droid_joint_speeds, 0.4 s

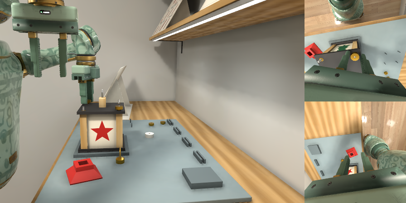R joints 138 65 -88 117 -119 149 82, 363 -301 291, 0 0 -100, -99 -11 0, 35. L joints 116 25 -87 115 -110 113 31, 392 58 169, 1 0 -100, 39 92 0, 33. Torso joints 275. Base. Camera 487 -805 322, 16 97 -18, 99 -16 2

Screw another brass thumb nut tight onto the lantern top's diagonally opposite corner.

[0.00, 0.00, 0.00, 0.00, 0.00, 0.00, 0.00, 0.68, -0.20, -0.03, 0.22, -0.01, -0.27, 0.30, 1.97, 0.70, 0.001, 0.000, 0.000, 0.000]
